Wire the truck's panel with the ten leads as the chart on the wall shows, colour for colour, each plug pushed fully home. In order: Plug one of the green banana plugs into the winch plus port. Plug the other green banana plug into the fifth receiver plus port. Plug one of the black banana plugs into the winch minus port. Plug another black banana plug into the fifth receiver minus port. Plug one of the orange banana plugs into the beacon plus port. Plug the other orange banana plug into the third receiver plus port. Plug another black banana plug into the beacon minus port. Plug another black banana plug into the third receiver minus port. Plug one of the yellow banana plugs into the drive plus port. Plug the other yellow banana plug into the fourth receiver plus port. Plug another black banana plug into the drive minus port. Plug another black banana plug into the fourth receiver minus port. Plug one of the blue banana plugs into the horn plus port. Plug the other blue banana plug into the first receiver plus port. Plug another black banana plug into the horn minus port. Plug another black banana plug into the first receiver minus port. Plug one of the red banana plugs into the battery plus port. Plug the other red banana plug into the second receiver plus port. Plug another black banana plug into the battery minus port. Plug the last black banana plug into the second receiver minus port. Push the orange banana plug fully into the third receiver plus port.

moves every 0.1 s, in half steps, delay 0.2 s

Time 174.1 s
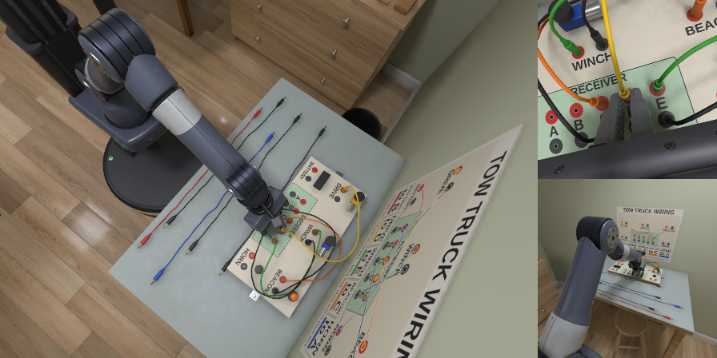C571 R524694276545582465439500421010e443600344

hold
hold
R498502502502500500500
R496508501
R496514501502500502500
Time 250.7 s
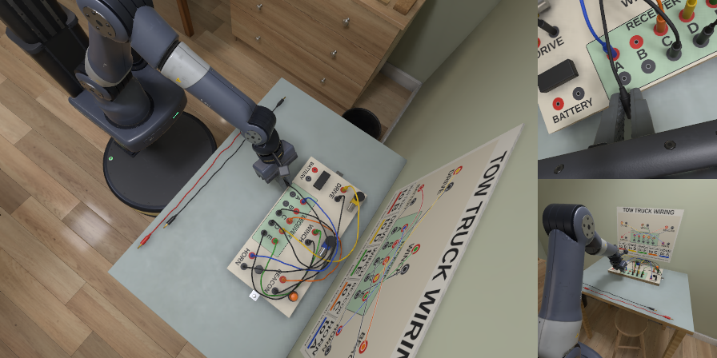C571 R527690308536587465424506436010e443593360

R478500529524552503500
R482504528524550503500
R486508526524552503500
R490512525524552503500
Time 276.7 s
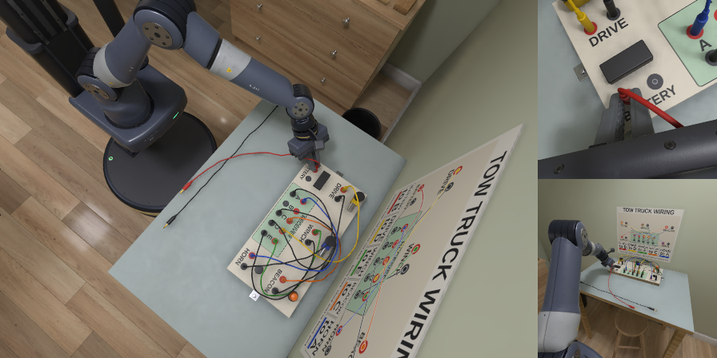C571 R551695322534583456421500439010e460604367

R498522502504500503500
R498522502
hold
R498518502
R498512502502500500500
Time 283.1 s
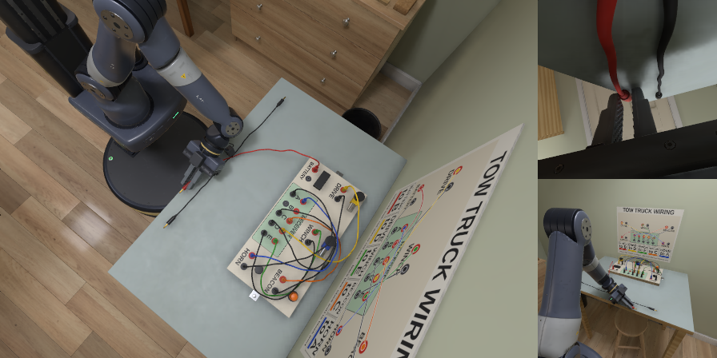C571 R454703309445556438575500434011e448596362

hold
hold
R498482500
R500460500500500498500
R515438496501506490500
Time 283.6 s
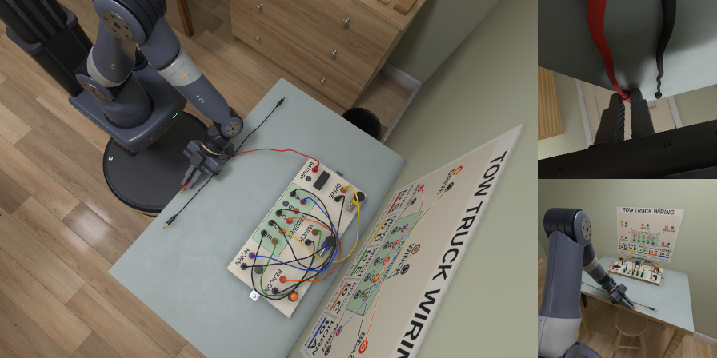C571 R454702309445556438575500434010e448596362

R534424491500512484500
R549414485501516478500
R559408482502518474500
R561406483502518472500
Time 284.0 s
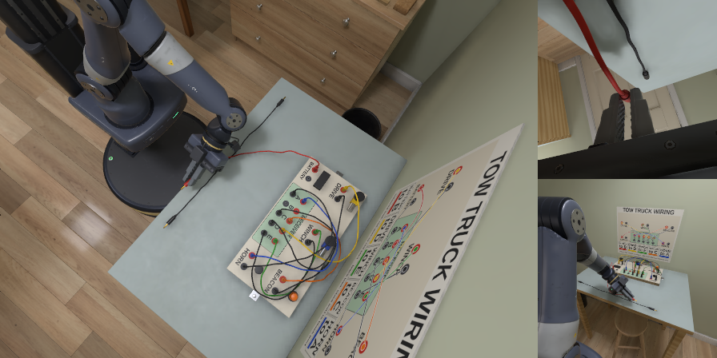C571 R459688308447561442571494430010e439590365

R563406483502520472500
R563408483504520472500
R563408481502520470500
R565408481501520466500
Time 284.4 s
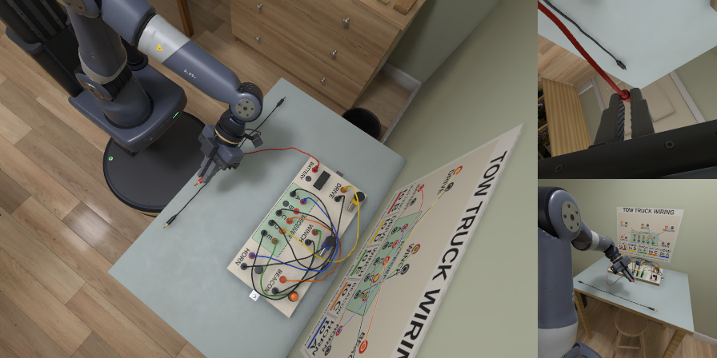C571 R473668304453573450557482420010e432587366

R567414481499520464500
R574422478494520455500
R582430476490522446500
R589440474490522442500
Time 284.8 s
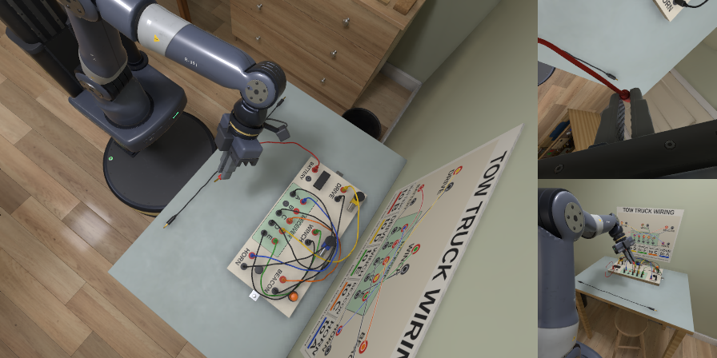C571 R488648300467584457538470412010e433587365

R593450475490520440500
R597460474491520438500
R599464472493518436500
R599468472493516436500
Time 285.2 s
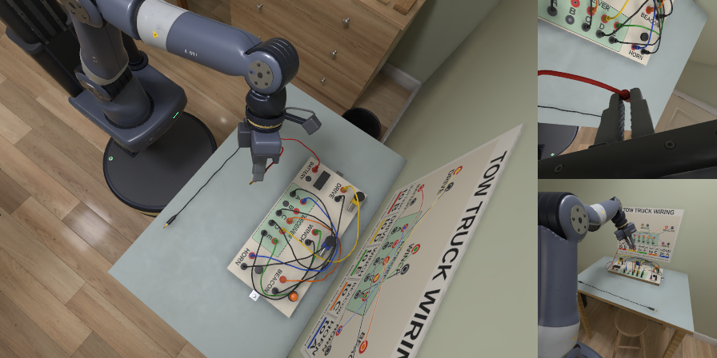C571 R508636295498589454506454412010e434588363

R599468472493514436500
R601470472495514437500
R601470472497512437500
R601470474502510442500
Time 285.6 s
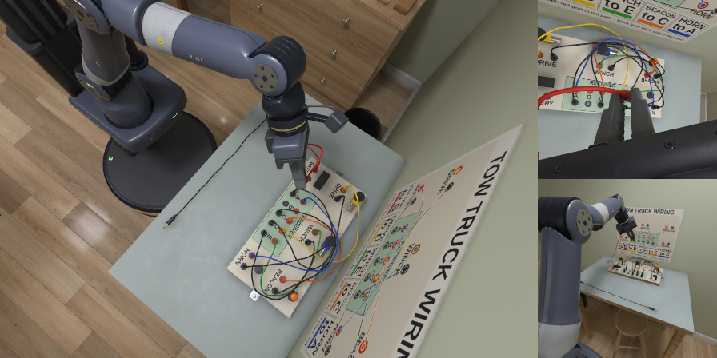C571 R530629289532579448473455415010e437590361

R596474476507510449500
R577496483511510451500
R545522496513510453500
R490554515511508467500
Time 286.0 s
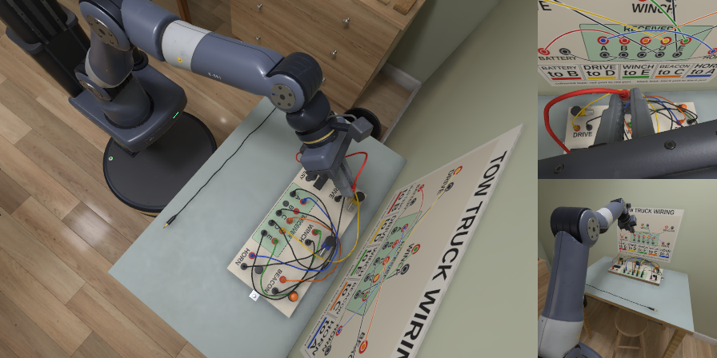C571 R551623283556563446450474417010e444595357

R445576530510506485500
R424586537512504500500
R420588539517502509500
R420588539519502511500
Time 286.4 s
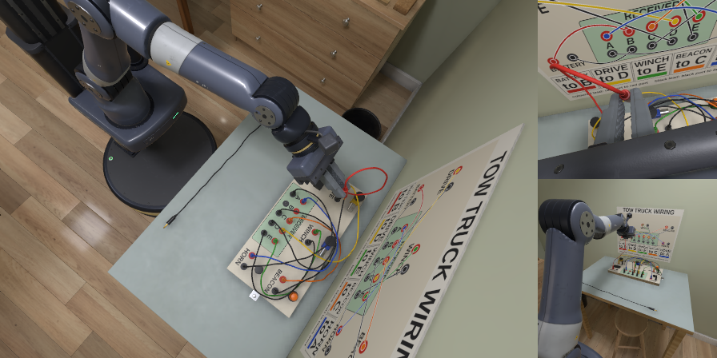C571 R547635287565555448442491419010e438591359

R422586537519504511500
R429590532518504513500
R437596527516504512500
R457608518516504514500
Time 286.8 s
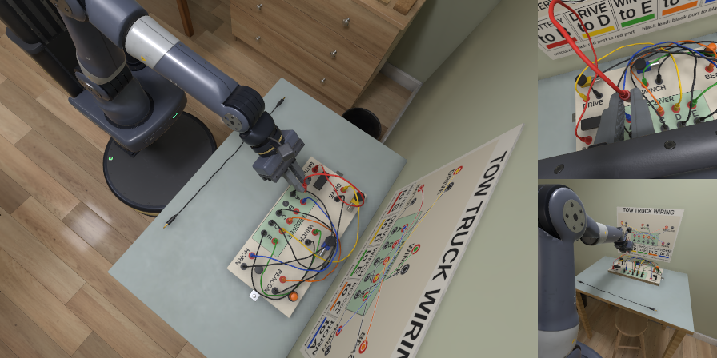C571 R531655295559566454441498420010e429586364

R481614507516502518500
R503614494515500520500
R521598483514500516500
R537562471509500509500
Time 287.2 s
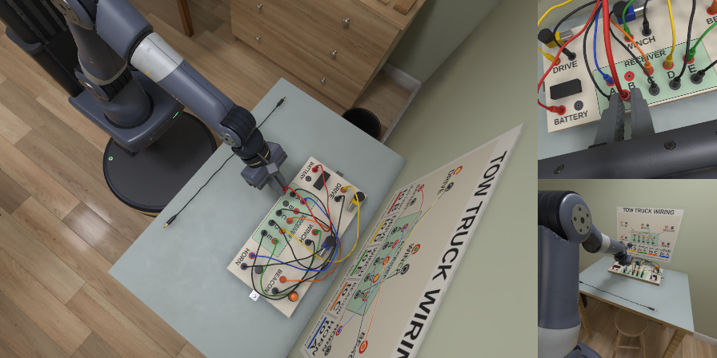C571 R524679298550578462439500421010e432588361

R546526462
R541504468500500500500
R529500478
R514498488
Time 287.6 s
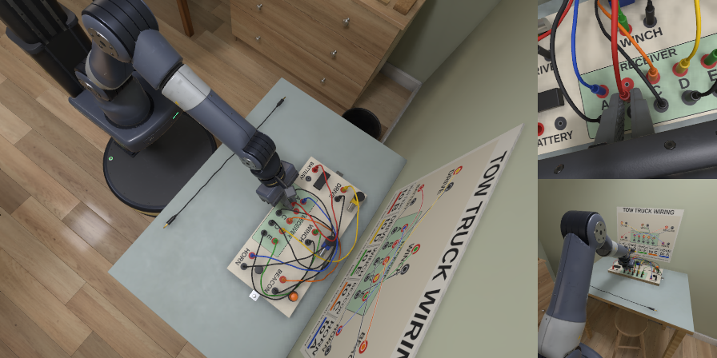C571 R532691292545583466439500421010e445597352

R503498496
hold
hold
hold
hold
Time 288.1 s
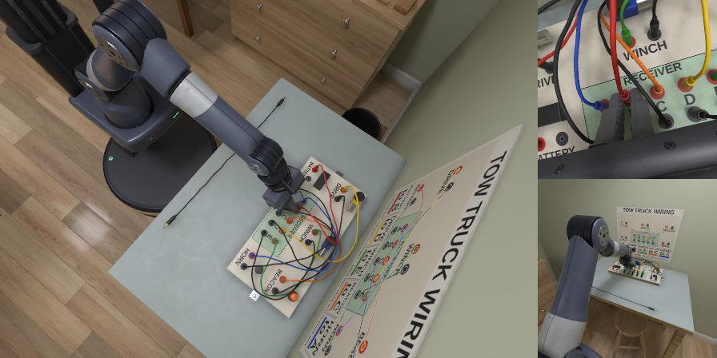C571 R535691289545583466439500421010e448600350

R498498502
R495498503
hold
R498502502
R498506502
R498506500
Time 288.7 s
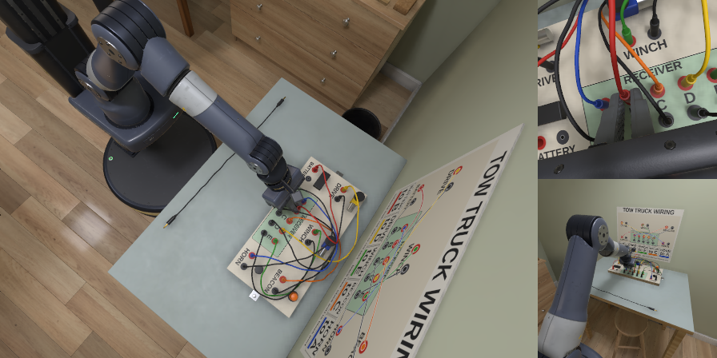C571 R535691290545583466439500421010e447600350

R498506500
R498508500
R496510501
R498498502
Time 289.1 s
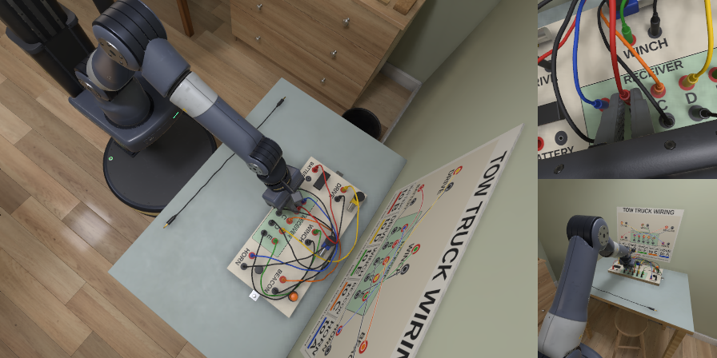C571 R535692290545582466439500421010e448600350

hold
hold
hold
hold
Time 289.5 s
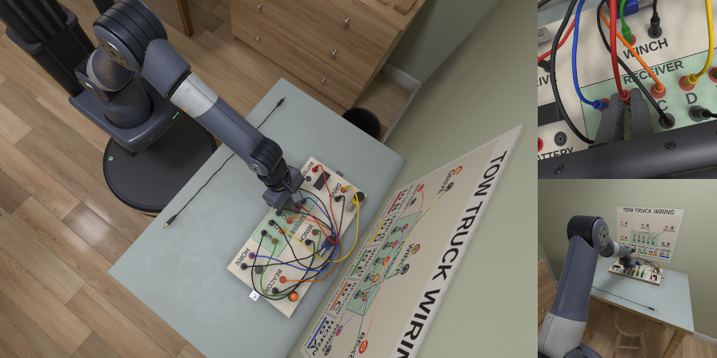C571 R535692290545583466439500421010e448600350

hold
R496500501
R496502501
R496506501
R498506502
R498506502
hold
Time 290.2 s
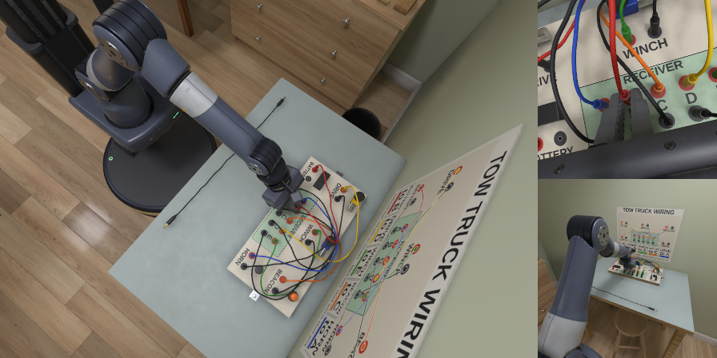C571 R535692290545582465439500421010e448600350

R498504502
hold
R498506502
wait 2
R498506502
R496506501
